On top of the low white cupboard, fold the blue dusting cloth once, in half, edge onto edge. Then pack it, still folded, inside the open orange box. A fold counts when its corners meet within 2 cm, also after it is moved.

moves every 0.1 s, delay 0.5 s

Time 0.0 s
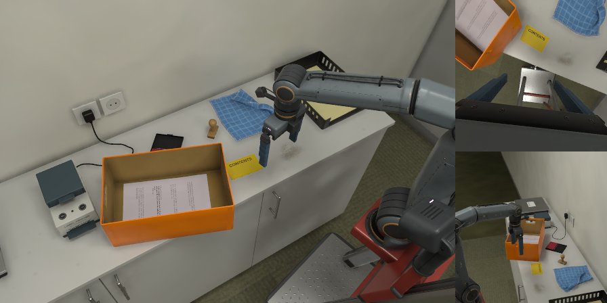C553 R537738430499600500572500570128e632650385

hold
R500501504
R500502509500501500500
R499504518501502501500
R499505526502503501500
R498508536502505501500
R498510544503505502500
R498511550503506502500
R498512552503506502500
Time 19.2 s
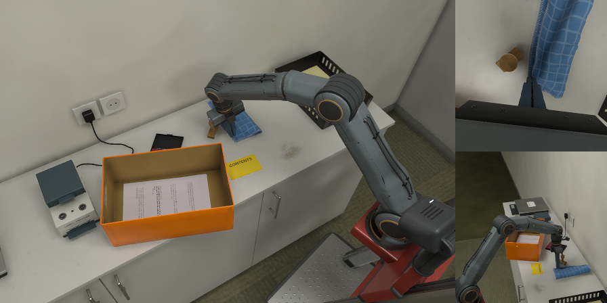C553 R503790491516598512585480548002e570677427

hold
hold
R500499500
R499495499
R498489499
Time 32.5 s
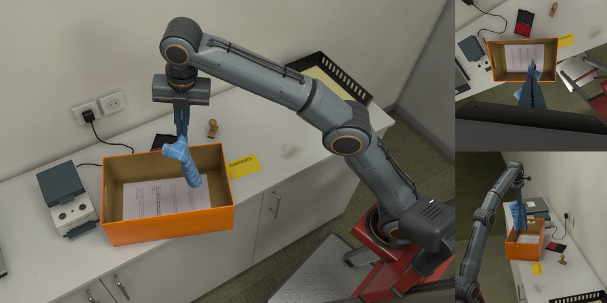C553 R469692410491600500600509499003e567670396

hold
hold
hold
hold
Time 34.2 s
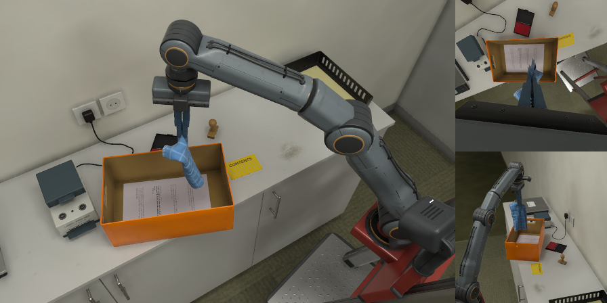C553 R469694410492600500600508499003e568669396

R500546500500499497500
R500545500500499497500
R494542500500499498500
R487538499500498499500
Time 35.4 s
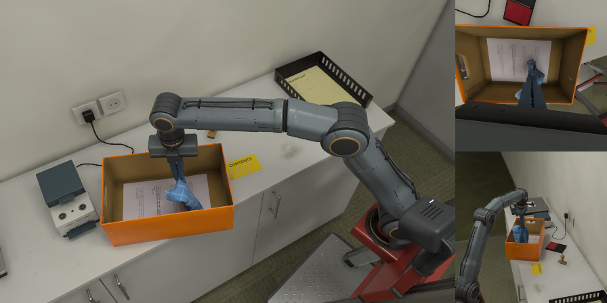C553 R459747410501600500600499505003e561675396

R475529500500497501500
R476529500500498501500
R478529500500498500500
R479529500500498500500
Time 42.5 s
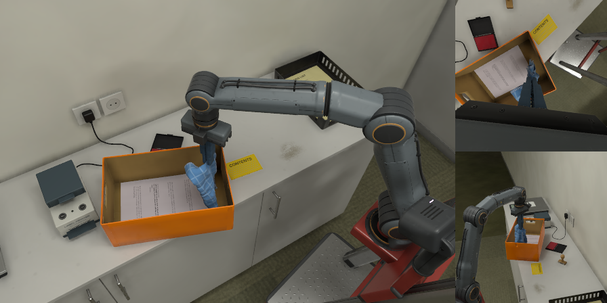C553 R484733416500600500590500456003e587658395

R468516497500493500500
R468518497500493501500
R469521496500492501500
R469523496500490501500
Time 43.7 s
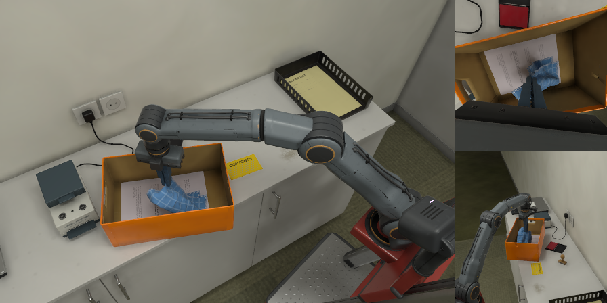C553 R447760412501600500599499484003e550686398

R479524498500491502500
R482522498500492502500
R485520498500494504500
R488520499499495505500
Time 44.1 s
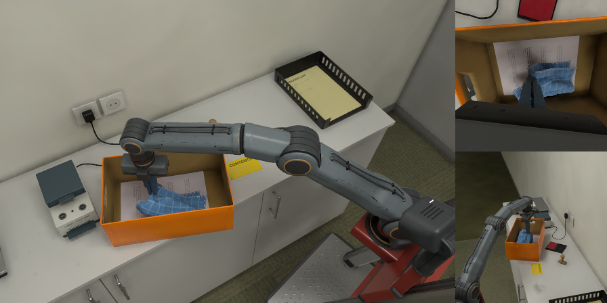C553 R436771411501600500600499498003e539700398

R491515499499496506500
R493513500500497504500
R497505500500498502500
hold
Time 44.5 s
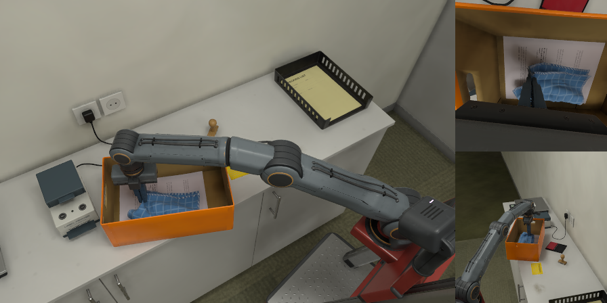C553 R427782410499600500599502511003e533711398

hold
hold
R500500500500500500533
hold
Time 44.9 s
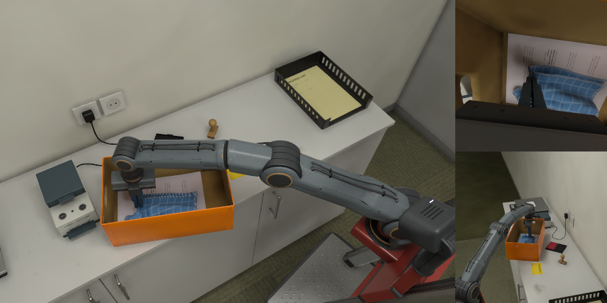C553 R424788410492600499598508516003e534710398

hold
hold
hold
hold
R500499500
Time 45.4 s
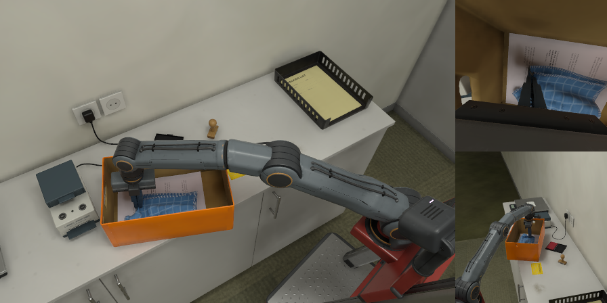C553 R424788410492600499598508516003e534710398

R500495500
R500489500
R500481500
R502476500
R505472502
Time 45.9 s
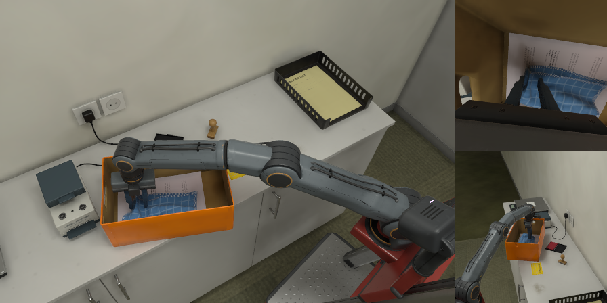C553 R424788410492600499598508516036e534710398

R509471504
R516468507500500498500
R523466509500500497500
R528463511501500497500
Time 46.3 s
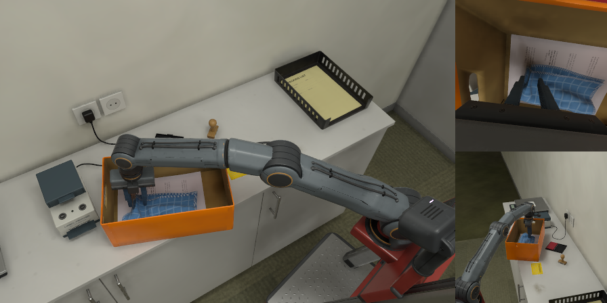C553 R424783410492600499598508517036e534709398

R529462511501500497500
R528464511500500497500
R526467511500500497500
R523471509501500497500
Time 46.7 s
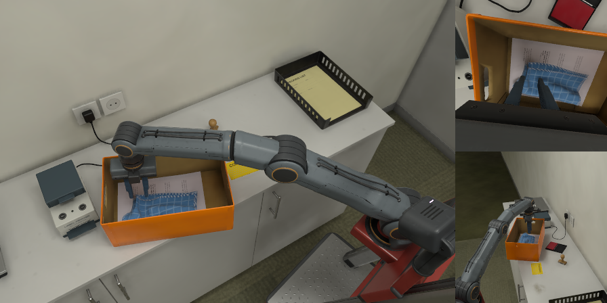C553 R428771411493600499598507516036e537703399

R518477506
R513484504500500498500
R508489503
R503495502
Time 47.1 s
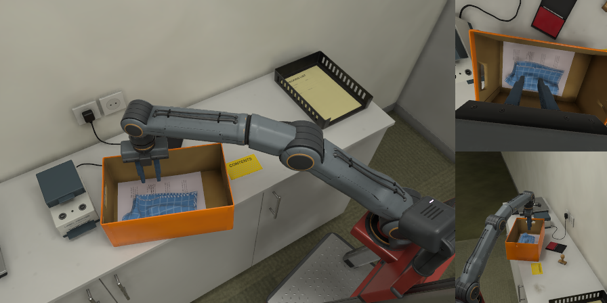C553 R440754416496600499599504516036e546690400

hold
hold
hold
R497504499500507501500
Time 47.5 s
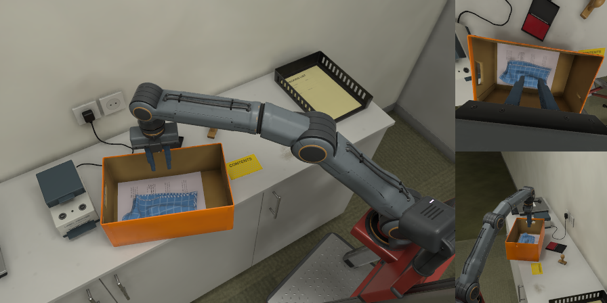C553 R448744419499600500599501516036e552684401

R493509498500516502500
R490514497499524503500
R487517496499530504500
R485519496499533504500
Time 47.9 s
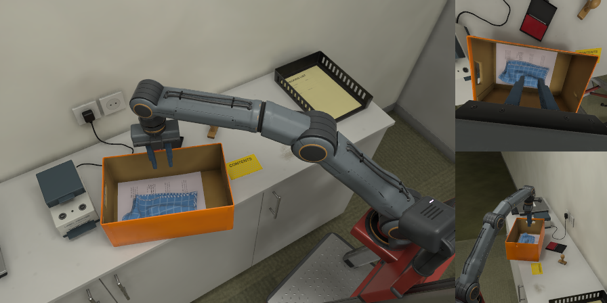C553 R449742420500600500599500516036e552684401

R485519496499533504500
R485519496499534505500
R485519496499533505500
R484522496498530503500
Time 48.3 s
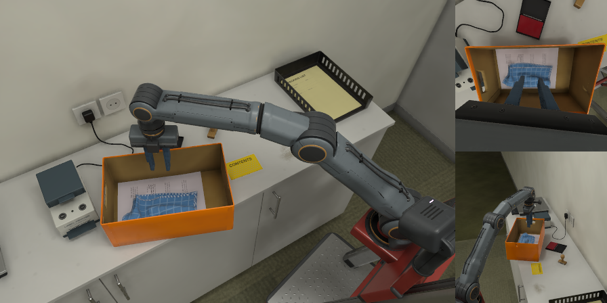C553 R445747419496600499599503489036e551685401

R482525496498528502500
R479531495498527501500
R478534494497528500500
R479534494497526500500
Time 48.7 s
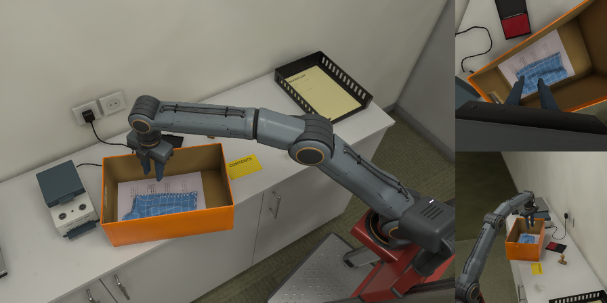C553 R439756417490600501580508441036e550686399

R482528495498522500500
R487520497498517501500
R491514498499511501500
R496506499500505500500
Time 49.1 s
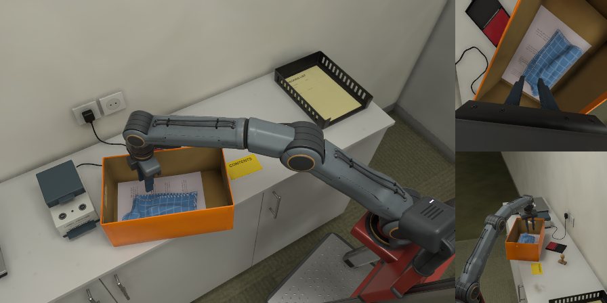C553 R430768415489599502548507413036e541697399

R498502500500502500500
R500499501
hold
R500500500499499500500
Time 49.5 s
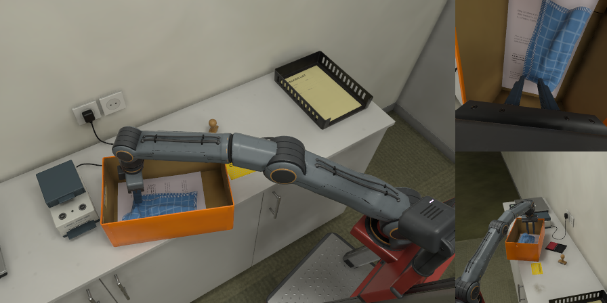C553 R424779413490599502521504402036e536706399

R501496502497499500500
R502493505494499501500
R504490507491498501500
R505487508488498501500
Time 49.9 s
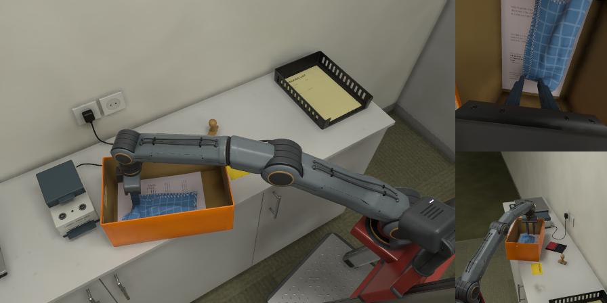C553 R423780413490599502516504401036e535708399

R504486510487498501500
R504486509487498502500
R504490507490498501500
R503491506492499501500
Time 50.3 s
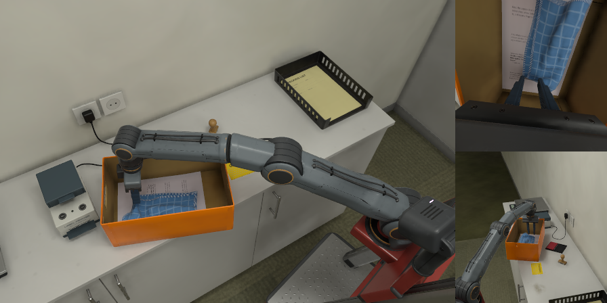C553 R423779414489599497517499401036e535708401

R501496503
hold
hold
hold
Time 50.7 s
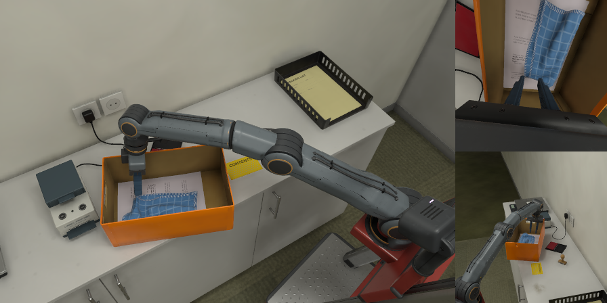C553 R425772418487596477521480404036e537709410

R502496499501499500514
R505490498503499500500
R509483497505498500500
R512478497507497500500
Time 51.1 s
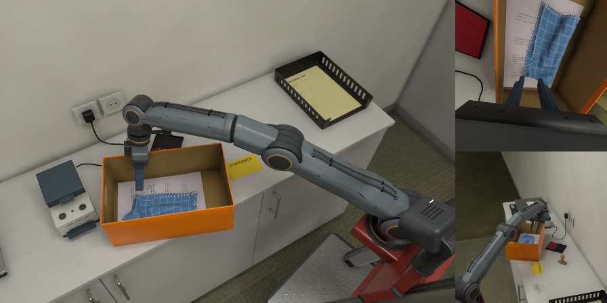C553 R426771419487595472522475406036e537709412

R516471497509497501500
R520466496511497501500
R523463496510496500500
R524465498508497500500
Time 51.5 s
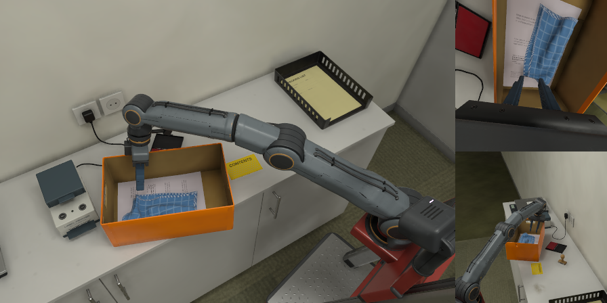C553 R428767418487596476523479405050e539704410

R525465499507498500500
R525466499507497500500
R522472500506498500500
R519477499505499500500
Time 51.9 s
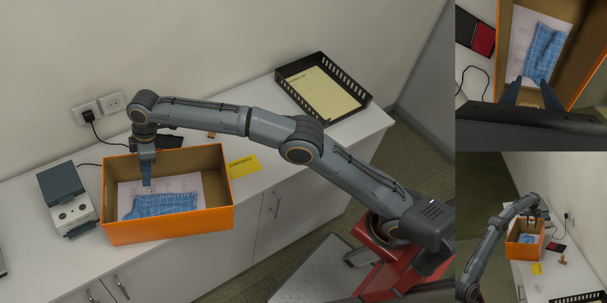C553 R435755417487598488528492404050e546692405

R513483499503499500500
R509488500502499500500
R504495501
hold
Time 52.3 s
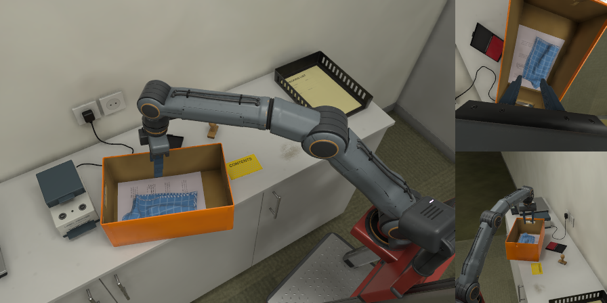C553 R447738416486599499532503405050e560676399

hold
hold
hold
hold
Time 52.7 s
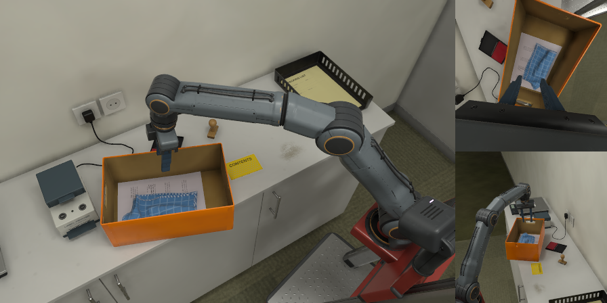C553 R451733416486599502533507406050e564672398

hold
hold
hold
hold
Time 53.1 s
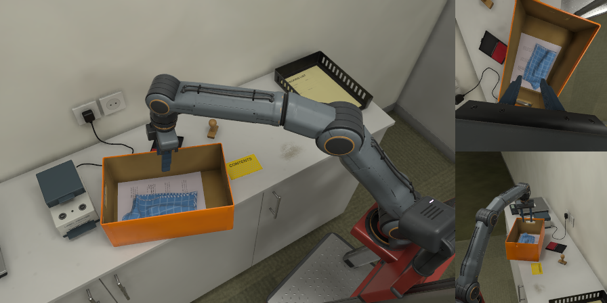C553 R451733416486599502533506406050e564672398

hold
hold
hold
hold
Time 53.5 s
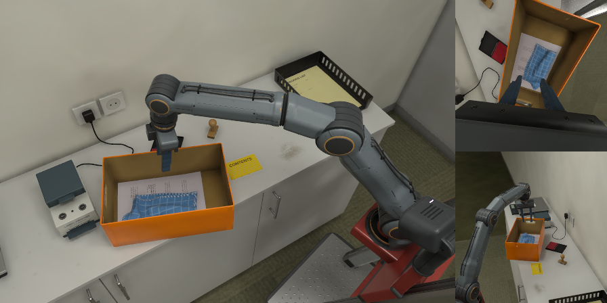C553 R451733416486599502533506406050e564672398

done
